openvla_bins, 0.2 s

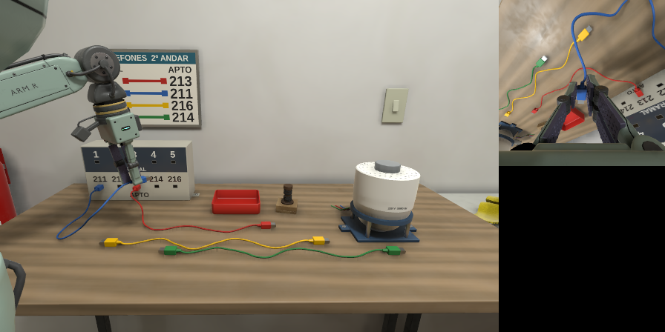R -272 24 626, 11 91 41, -75 -19 63, 16. Base. Camera 362, 1 -96 -29

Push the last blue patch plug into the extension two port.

110 122 140 129 99 120 0 128 128 128
